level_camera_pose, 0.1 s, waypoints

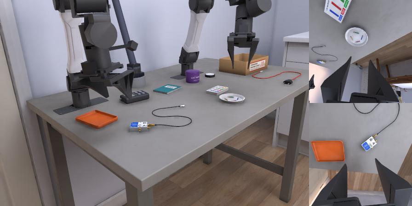R -110 205 655, 10 99 3, 89 -7 -46, 75. L 297 190 882, -14 90 -42, 95 0 -30, 47. Camera 315, -2 34 94, 100 5 0
R473551414510599503589493454075 L574548470486590458595500470047

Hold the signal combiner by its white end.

R477553414512599503578493437075 L568548465481587454589496455044
